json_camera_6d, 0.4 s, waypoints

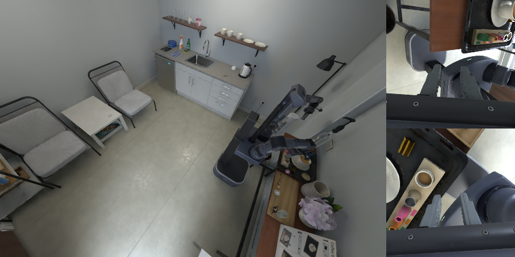R 876 255 1174, -9 60 80, -99 5 -15, 30. L 1217 -109 1426, -39 86 34, -39 18 -90, 31. Base. Camera 2167, 9 -60 -79
{"right": {"position": [0.876, 0.255, 1.174], "rotation": [0.131, 0.799, -0.587, -0.987, 0.052, -0.150], "gripper": 0.030}, "left": {"position": [1.217, -0.109, 1.426], "rotation": [0.834, 0.483, -0.265, -0.390, 0.177, -0.904], "gripper": 0.031}, "base": [0.000, 0.000, 0.000]}

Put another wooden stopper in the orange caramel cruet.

{"right": {"position": [0.788, 0.360, 1.107], "rotation": [0.132, 0.794, -0.593, -0.987, 0.052, -0.151], "gripper": 0.030}, "left": {"position": [1.217, -0.109, 1.425], "rotation": [0.834, 0.483, -0.266, -0.390, 0.178, -0.903], "gripper": 0.031}, "base": [0.000, 0.000, 0.000]}
